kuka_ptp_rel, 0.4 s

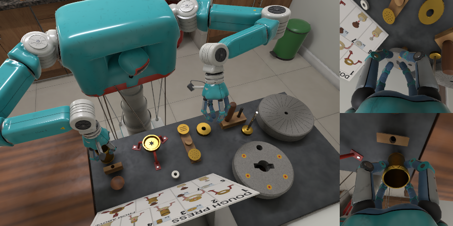R joints 69 57 -64 128 83 -91 -148, 355 -192 68, 0 1 -100, -63 -77 -1, 46, tips 0 -31 123, 30 0 122, 0 28 122, -29 0 122. L joints 79 70 -65 134 -114 79 -101, 444 207 166, 53 -10 -84, -84 8 -54, 24, tips 0 19 123, 18 0 123, 0 -19 123, -19 0 123. Torso joints 403. Base. Camera 772 -101 769, -55 23 -81, 38 92 0

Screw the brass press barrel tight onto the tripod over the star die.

R: PTP_REL {A1 5.38, A2 -0.82, A3 3.20, A4 -0.94, A5 6.80, A6 -3.66, A7 -0.42}
R: GRIP(30.7)
L: PTP_REL {A1 -0.06, A2 0.08, A3 0.01, A4 0.02, A5 -0.01, A6 -0.07, A7 -0.04}
L: GRIP(24.5)
